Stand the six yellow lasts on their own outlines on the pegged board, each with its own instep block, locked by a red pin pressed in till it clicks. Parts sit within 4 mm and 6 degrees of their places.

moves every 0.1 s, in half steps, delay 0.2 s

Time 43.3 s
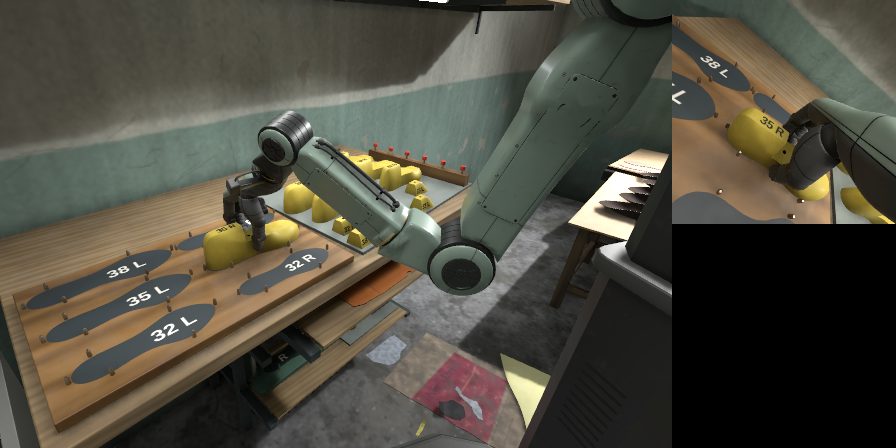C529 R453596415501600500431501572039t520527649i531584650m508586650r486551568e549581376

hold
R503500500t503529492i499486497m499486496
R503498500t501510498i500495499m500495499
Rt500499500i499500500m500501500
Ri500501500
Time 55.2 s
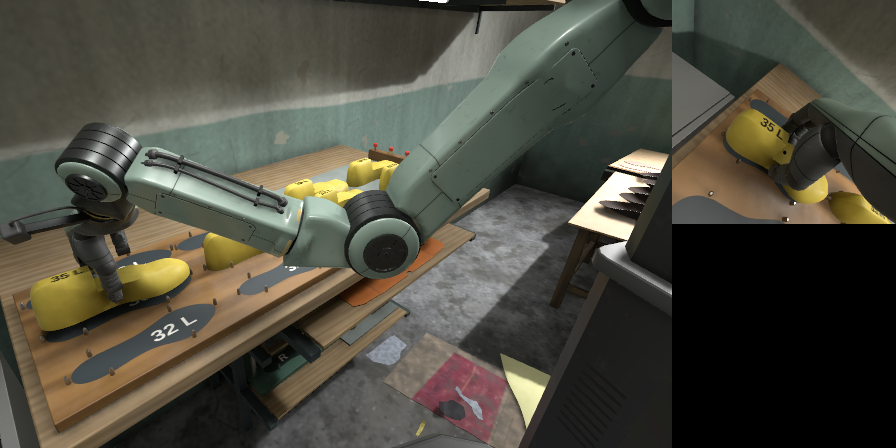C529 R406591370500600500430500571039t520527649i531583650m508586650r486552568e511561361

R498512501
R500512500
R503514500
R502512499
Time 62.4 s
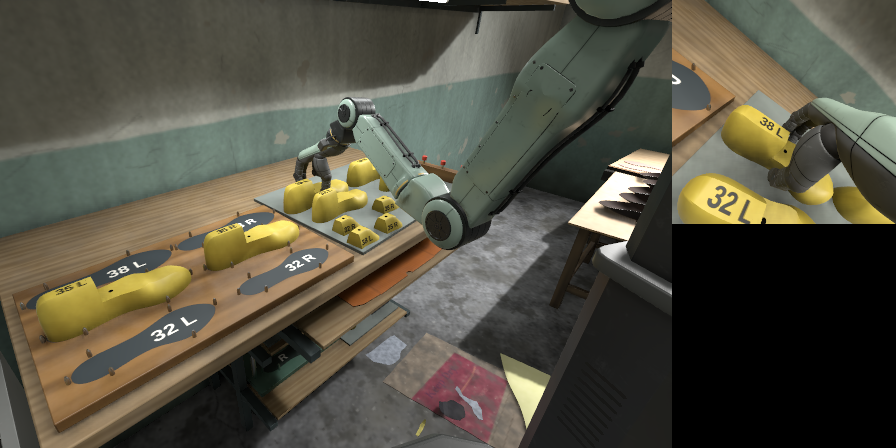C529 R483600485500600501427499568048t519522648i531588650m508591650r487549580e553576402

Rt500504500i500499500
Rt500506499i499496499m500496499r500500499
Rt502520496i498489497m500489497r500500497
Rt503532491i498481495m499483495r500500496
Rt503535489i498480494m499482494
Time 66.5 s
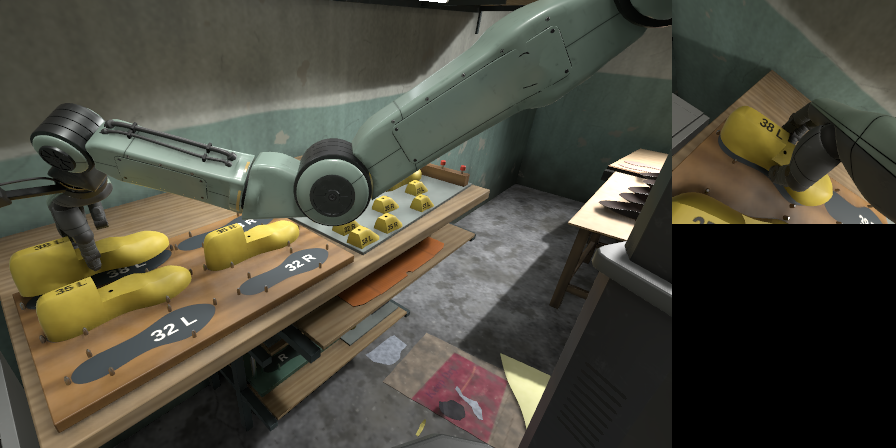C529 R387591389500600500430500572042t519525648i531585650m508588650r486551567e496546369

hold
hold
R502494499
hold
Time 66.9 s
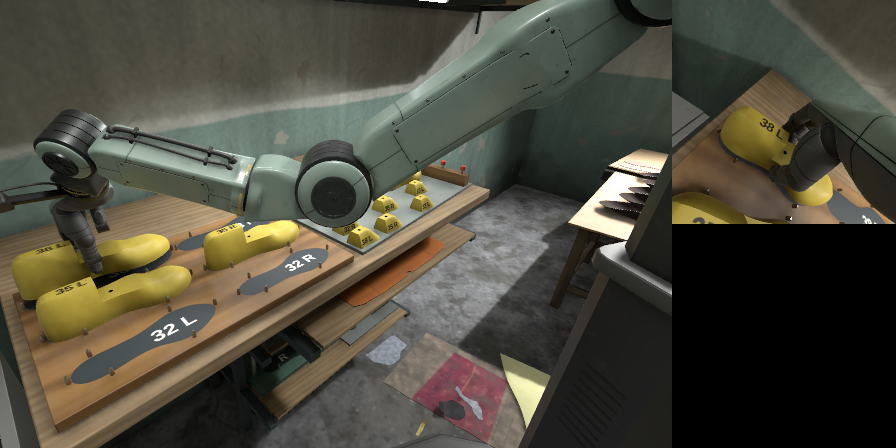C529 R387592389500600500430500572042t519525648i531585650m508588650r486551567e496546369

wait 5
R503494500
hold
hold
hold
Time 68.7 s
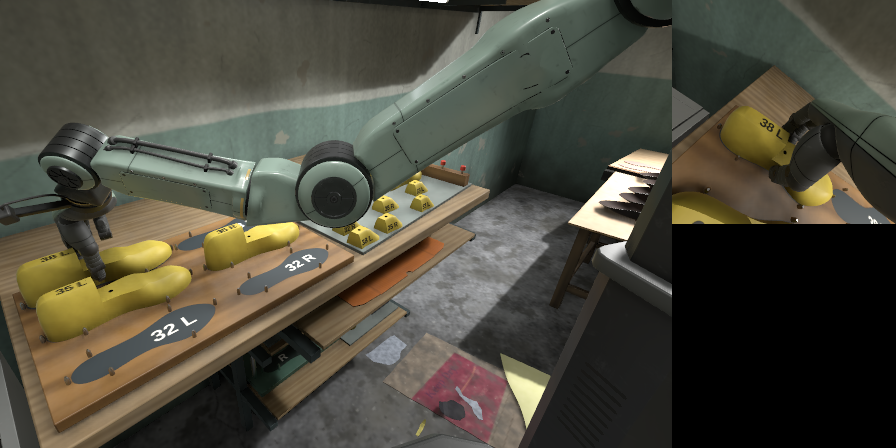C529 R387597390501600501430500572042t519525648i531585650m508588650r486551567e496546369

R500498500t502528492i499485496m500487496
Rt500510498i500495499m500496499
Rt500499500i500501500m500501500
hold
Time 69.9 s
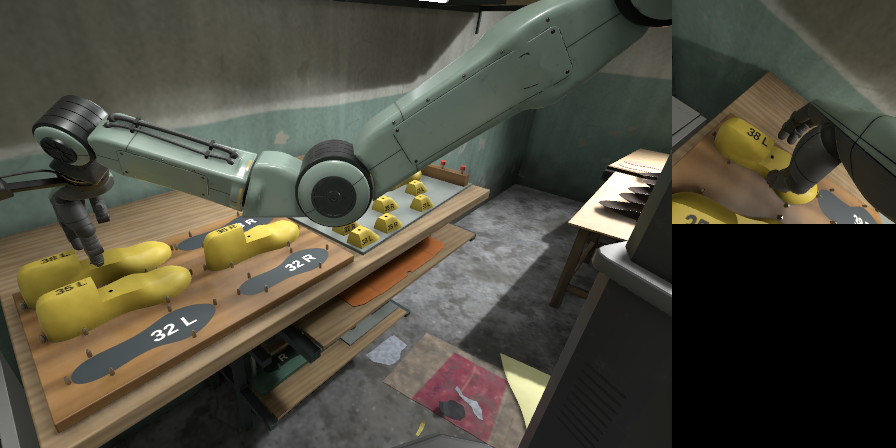C529 R389583392500600501430499572062t519516649i531596650m508599650r487550572e497546370

R581484581r500499505
R585496586
R585502586500498497500
R585502586r500500501
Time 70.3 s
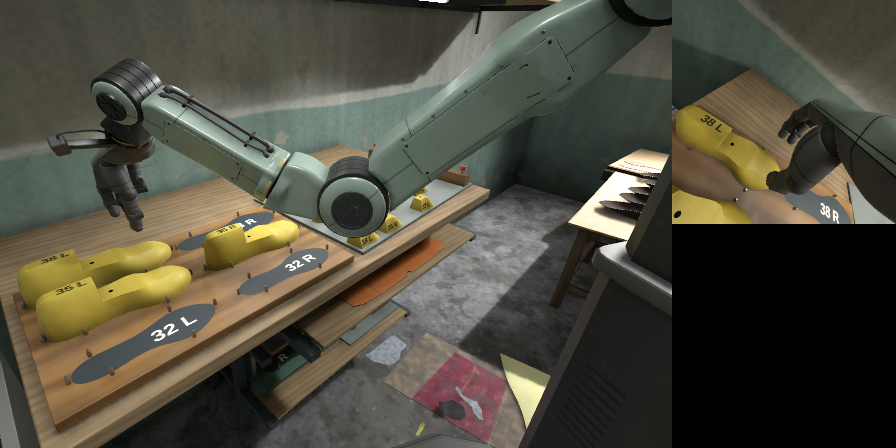C529 R405577408500600501430499572062t519516649i531597650m508597650r487549579e507557378

R585502586
R586502587
R586502587
R585502586500500500500
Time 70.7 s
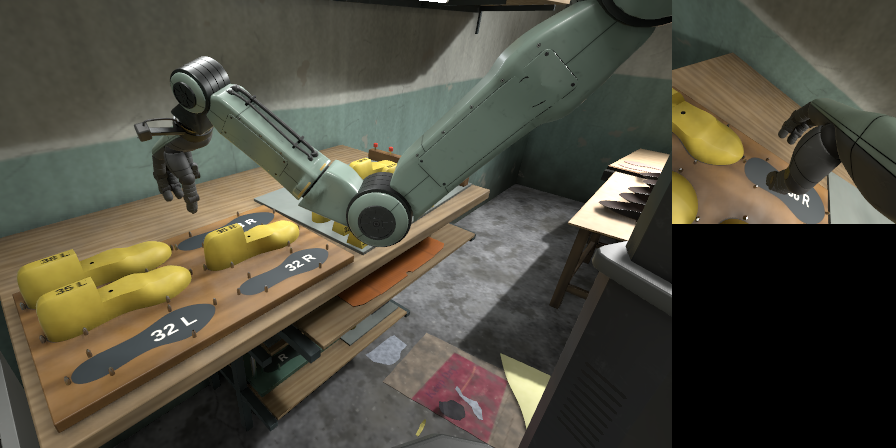C529 R424577427500600501429499571062t519516649i531597650m508597650r487549580e518565386

R584502584
R585500586
R584500584500498497500
R584500584
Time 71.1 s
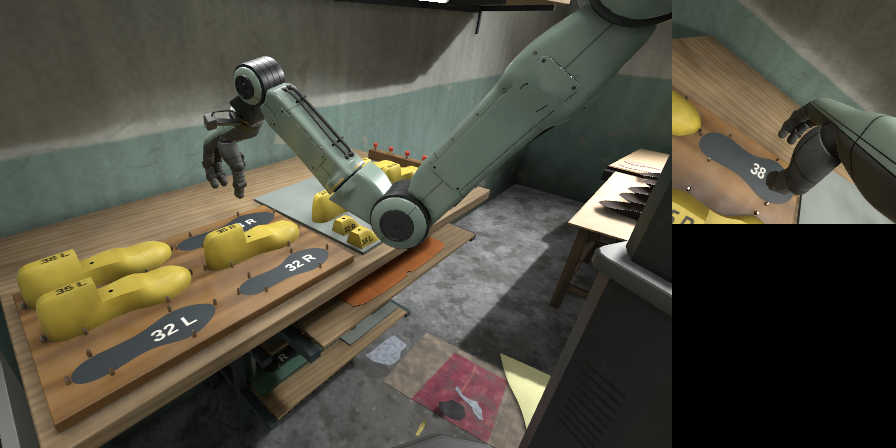C529 R442577445499600501429499571062t519516649i531597650m508597650r487549580e529570394

R582500585
R584502584500500500500
R584500584
R584498584500500500500
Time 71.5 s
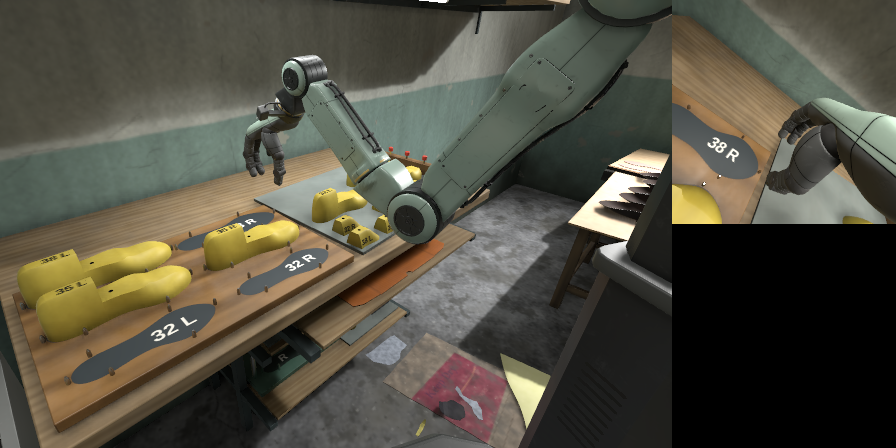C529 R461578464500600501428499570062t519516649i531597650m508597650r487549580e538572401

R584500584
R583500583
R584500584
R584500584500498500500
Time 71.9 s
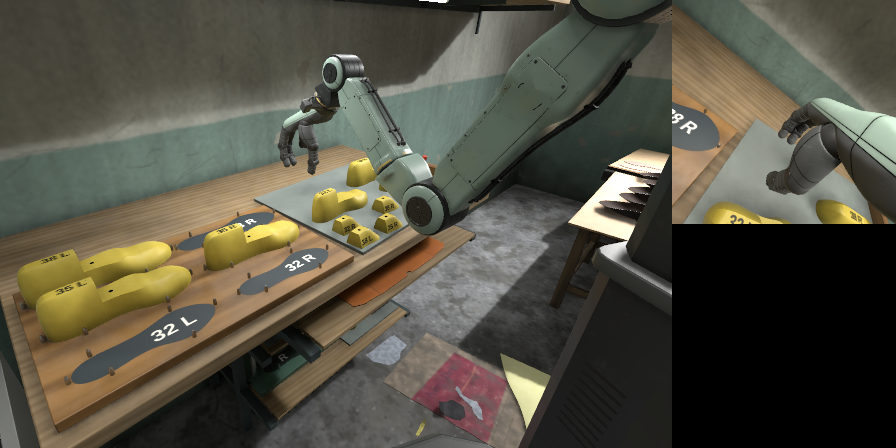C529 R479578483500600501428499570062t519516649i531597650m508597650r487549580e546571409

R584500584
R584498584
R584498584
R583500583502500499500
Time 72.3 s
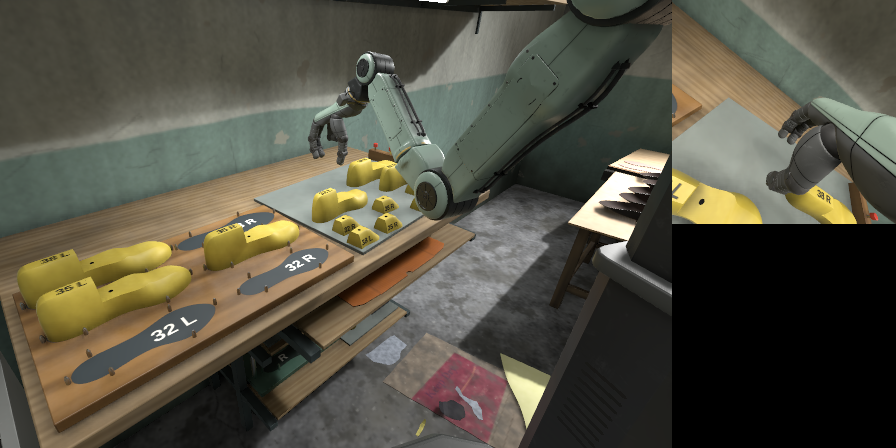C529 R498577501499600500427499569062t519516649i531597650m508597650r487549580e553568419

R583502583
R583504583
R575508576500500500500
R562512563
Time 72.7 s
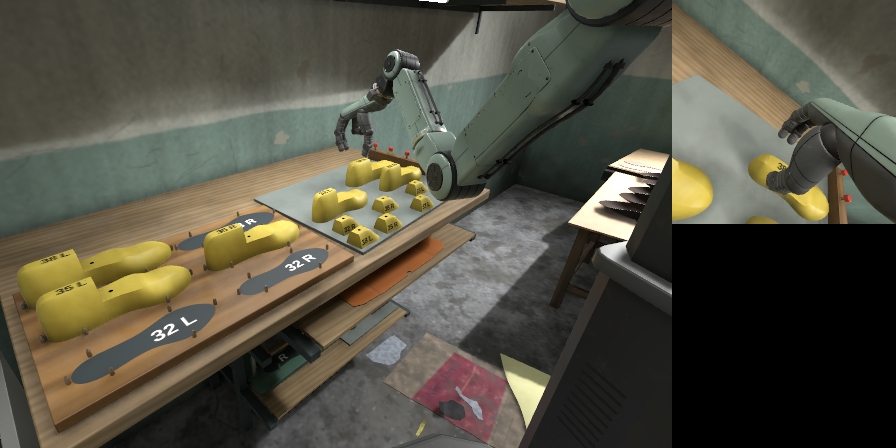C529 R516578520500600500427500568062t519516649i531597650m508597650r487549580e561563430

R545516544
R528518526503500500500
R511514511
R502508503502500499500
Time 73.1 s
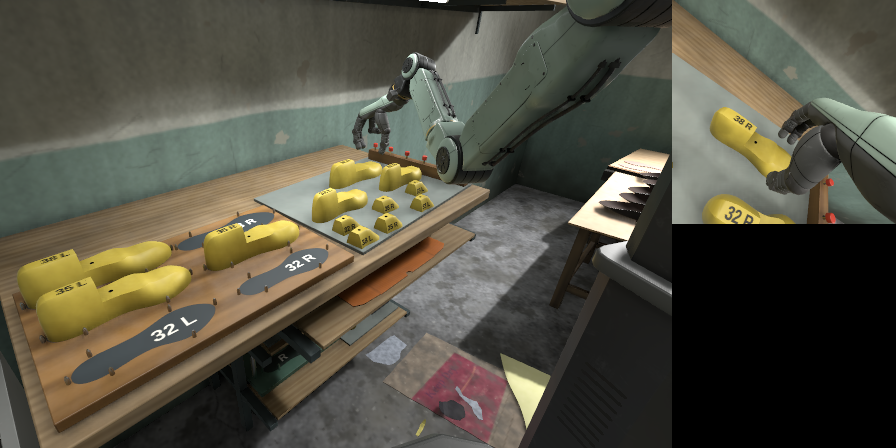C529 R527581530499600500427500568062t519516649i531597650m508597650r487549580e566559436

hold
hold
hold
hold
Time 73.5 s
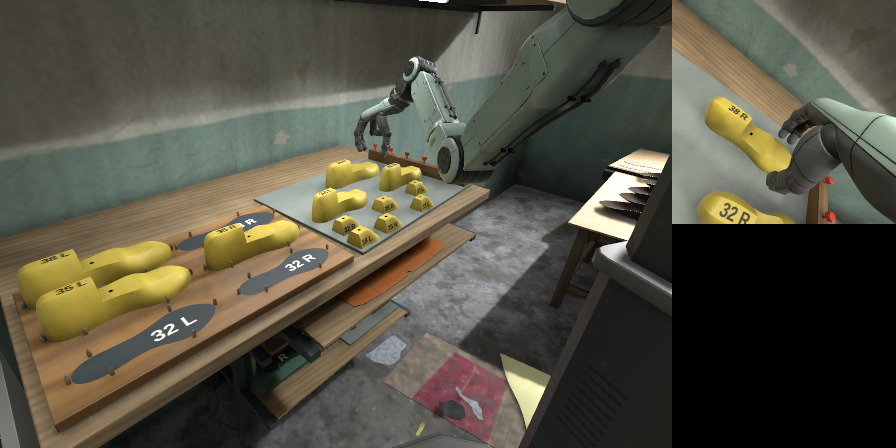C529 R527582531500600500427500568062t519516649i531597650m508597650r487549580e566559435

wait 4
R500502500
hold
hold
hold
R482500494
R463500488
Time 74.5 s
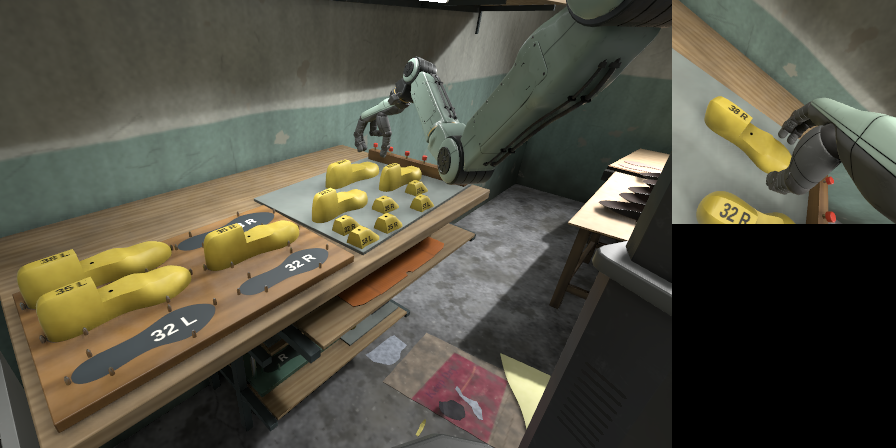C529 R527583531500600500427500568062t519516649i531597650m508597650r487549580e566559435

R446500484
R438500480
R448500482
R464500490
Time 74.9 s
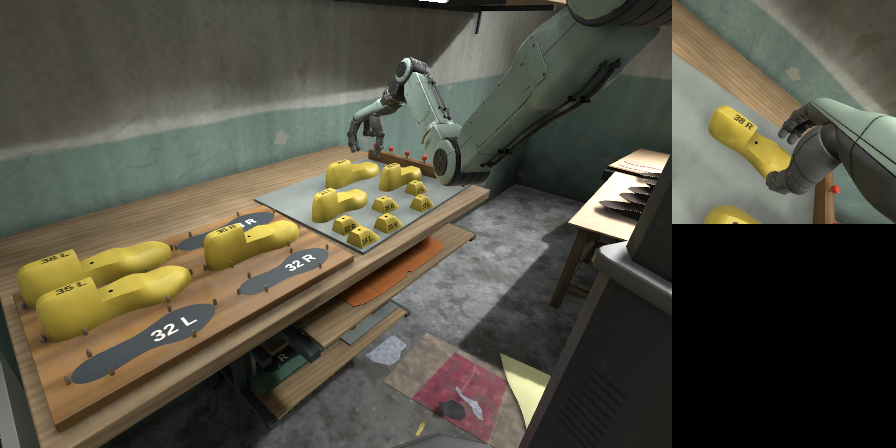C529 R518583528500600501427500568062t519516649i531597650m508597650r487549580e561560434

R481500495
R490500497
R496500498
hold
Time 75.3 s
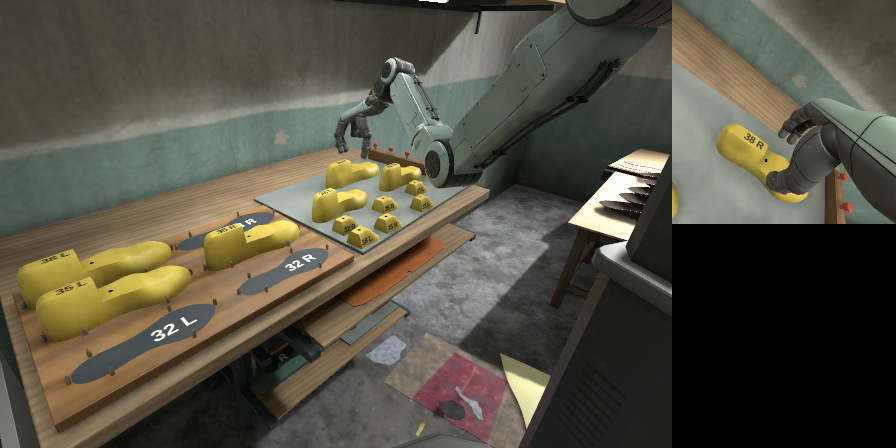C529 R511583526500600500427500568062t519516649i531597650m508597650r487549580e558560433

hold
hold
hold
R500514500
R500530500
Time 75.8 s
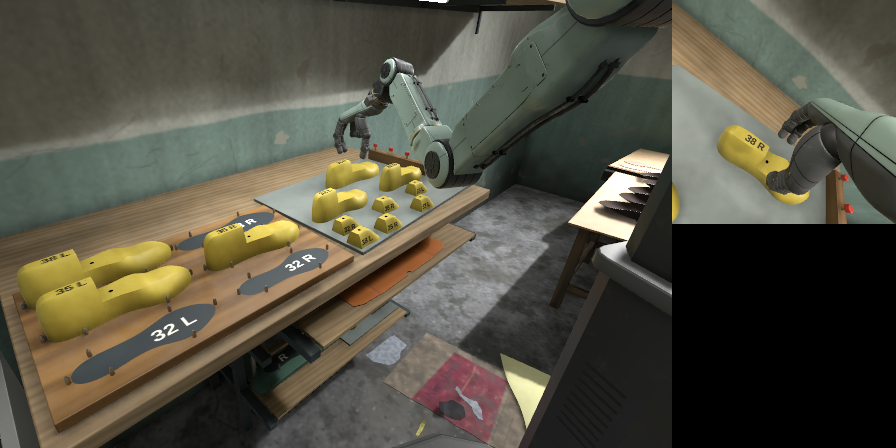C529 R511583526500600501427500568062t519516649i531597650m508597650r487549580e558560433

R500544500497502500500
R500550500
R500548500
R499544498
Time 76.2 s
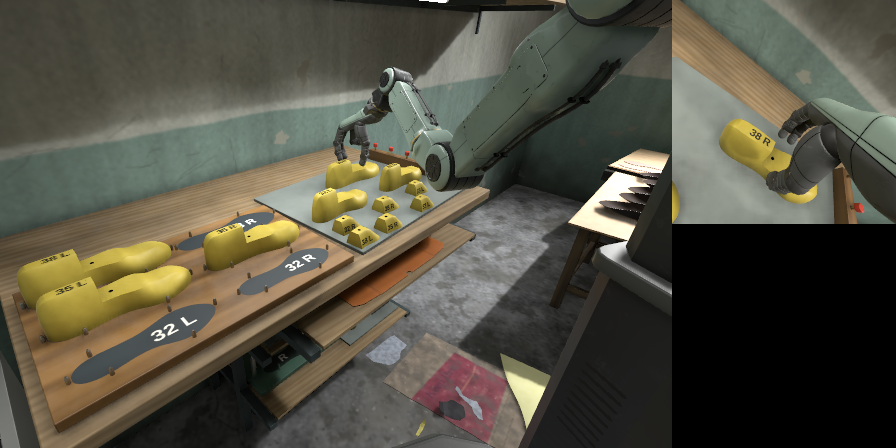C529 R511592526500600499427501569062t519516649i531597650m508597650r487549580e559561431

R500534497
R500522500
R501512502
hold
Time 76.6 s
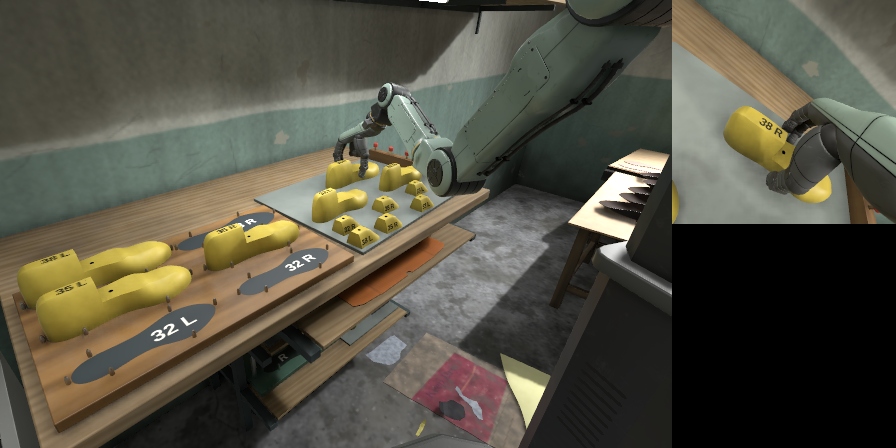C529 R511599526500600499427501569062t519516649i531597650m508597650r487549580e559563429

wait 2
Rt500504500i500496500m500496500
Rt500505500i500495500m500495500
Rt500505500i500494500m500495500
Rt500504500i500494500m500495500
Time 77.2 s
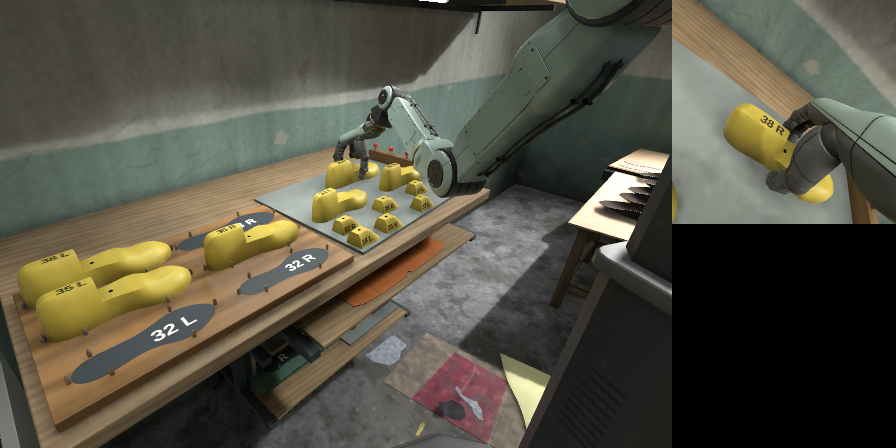C529 R511600526500600499427500569058t519517649i531595650m508595650r487549580e559563429

Rt500504500i500494500m500494500
Rt500504500i500494500m500499500
Rt500504500i500500499
Rt500506499i499496499m500495499r500500499
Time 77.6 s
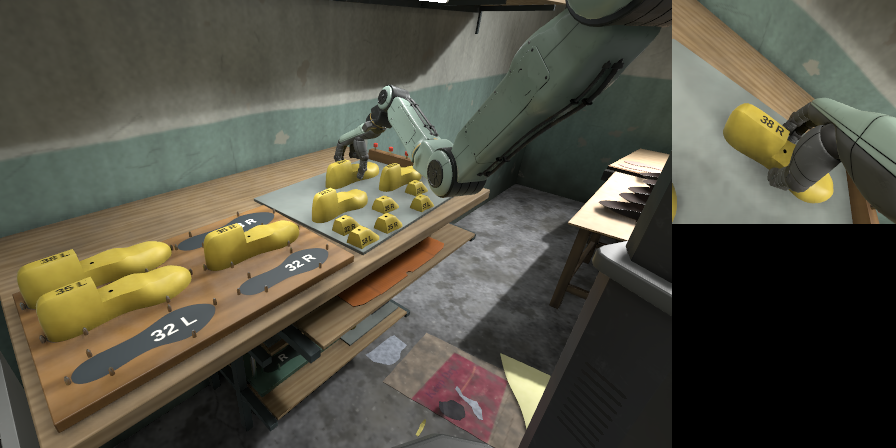C529 R511600526500600499427500569047t519522649i531588650m508589650r487549580e559563429

Rt502520496i498488498m500488497r500500497
Rt503533491i498481496m499482494r500500496
R500488500t503536489i498480495m499481493
R500468500t503537488i498479494m499480493r500500497
R500436500r500500497
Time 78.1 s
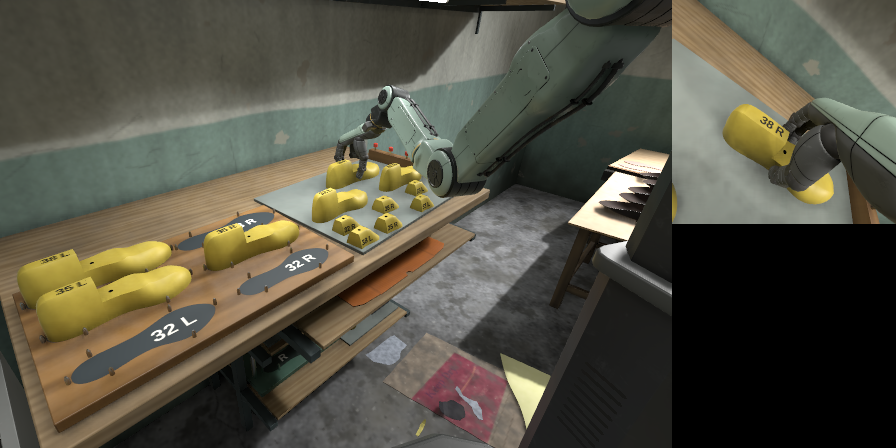C529 R511600526500600499427501569043t520525648i531586650m508588650r487549577e559563429

R498406497r500500497
R485396484r500501497
R469406464r500501497
R451432441500500500500
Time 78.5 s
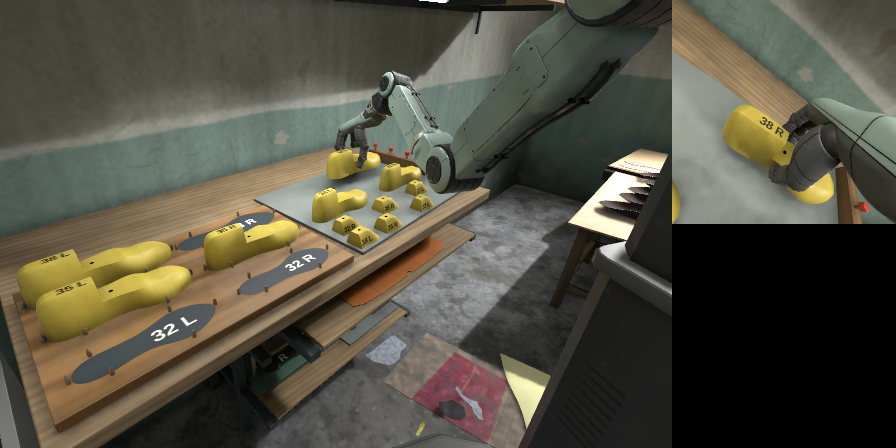C529 R511585525500600500427500569042t519525648i531585650m508587650r487549573e558560432

R436462425t504537488r500501497
R429484416
R428494414499502498500
R429496416r500501498
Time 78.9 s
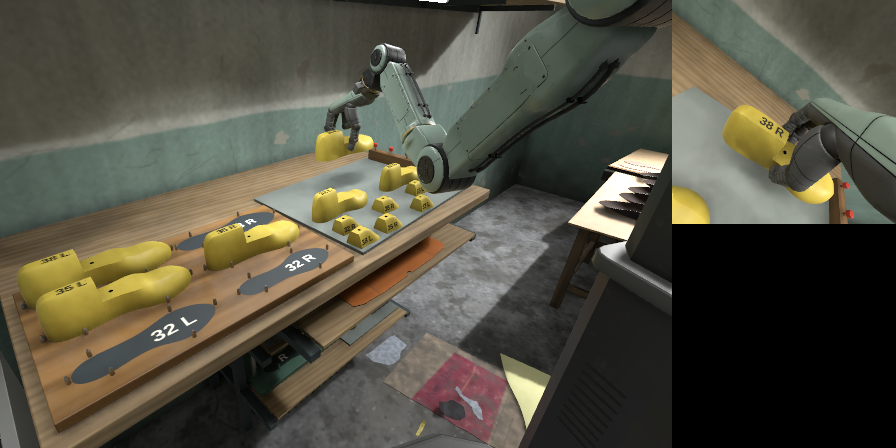C529 R499574512500600500428500569042t519525648i531585650m508587650r487550569e551563426

R428496414
R429496413
R430496415
R429496416500502500500
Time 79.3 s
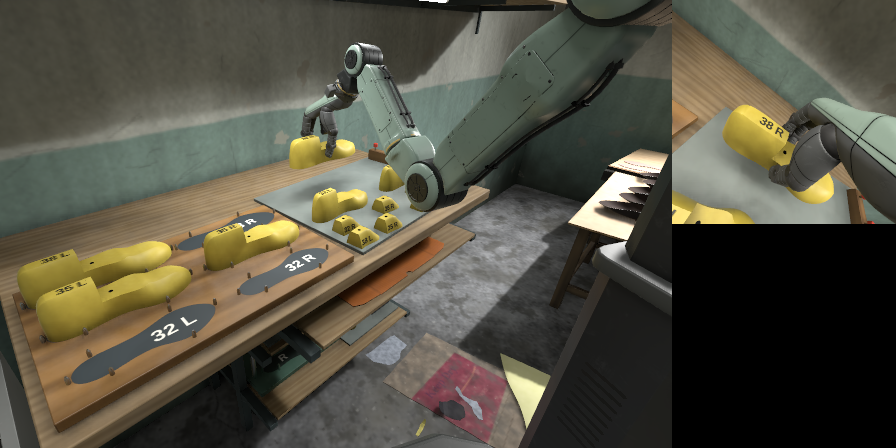C529 R483573493500600500428500570042t519525648i531585650m508587650r487551567e545567416

R429496416
R430496415498500501500
R430498415
R430496415
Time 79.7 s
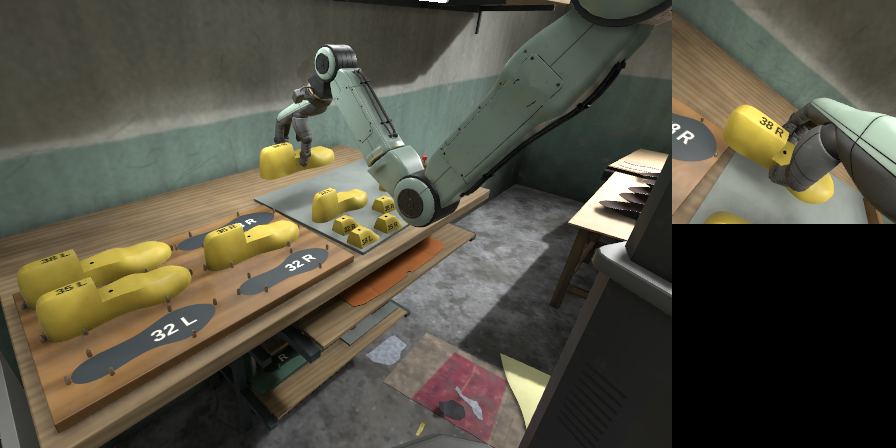C529 R468573474500600500429500571042t519525648i531585650m508587650r487551567e538569406

R429496416
R429496416500502500500
R430496415
R432502416
